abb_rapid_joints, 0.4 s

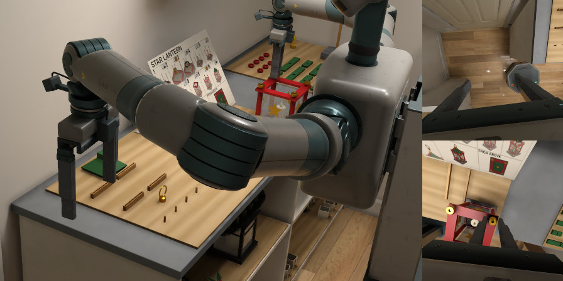R joints 65 88 -68 77 -90 87 166, 439 -765 197, 0 0 -100, 4 -100 0, 32. L joints -8 112 19 118 114 -88 33, 426 476 392, 0 0 -100, 0 -100 0, 128. Torso joints 786. Base. Camera -132 1378 1068, 31 -83 -47, -92 -38 8
T_ROB_R: MoveAbsJ [64.8,88.5,-67.8,77.2,-89.8,86.6,166.5], vmax, fine, tool0;
T_ROB_R: g_MoveTo 32.4;
T_ROB_L: MoveAbsJ [-7.6,112.1,18.5,117.8,114.1,-88.4,32.6], vmax, fine, tool0;
T_ROB_L: g_MoveTo 128.0;
Set_torso [786.5];
Set_base [0.0,0.0,0.0];

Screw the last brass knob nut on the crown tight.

T_ROB_R: MoveAbsJ [64.1,88.3,-67.0,76.8,-89.8,86.9,136.7], vmax, fine, tool0;
Set_base [-0.2,0.1,0.0];
